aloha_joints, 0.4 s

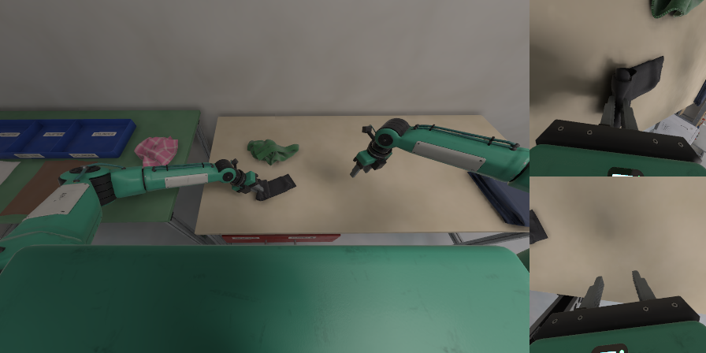R joints 74 66 -95 106 78 -73 22, 522 -382 960, 0 1 -100, 35 -94 0, 54. L joints 55 35 -94 96 76 -36 60, 507 25 834, 4 -60 -80, 6 -80 60, 12. Torso joints 771. Base. Head 0 57. Camera 125 -1 1548, 54 0 -84, 0 -100 0
[0.969, 0.611, -1.649, 1.673, 1.331, -0.627, 1.054, 0.11, 1.296, 1.152, -1.657, 1.859, 1.360, -1.273, 0.386, 0.49, 0.771, 0.000, 0.000, 0.000, 0.001, 1.000]

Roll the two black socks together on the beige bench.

[1.076, 0.534, -1.709, 1.706, 1.187, -0.858, 1.318, 0.05, 1.297, 1.153, -1.657, 1.860, 1.361, -1.273, 0.386, 0.49, 0.770, 0.000, 0.000, 0.000, 0.003, 0.999]
